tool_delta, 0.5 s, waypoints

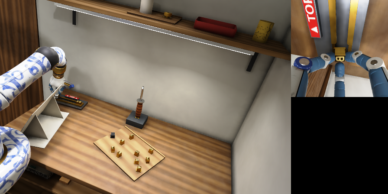R -434 753 1180, -17 97 19, -67 3 -74, 14, tips 0 -16 147, 15 10 147, -9 5 144. Base. Camera 801, 8 50 86, 99 -17 0

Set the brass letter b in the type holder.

R503502504492504502486t500504498i495495497m500500500 B500500500
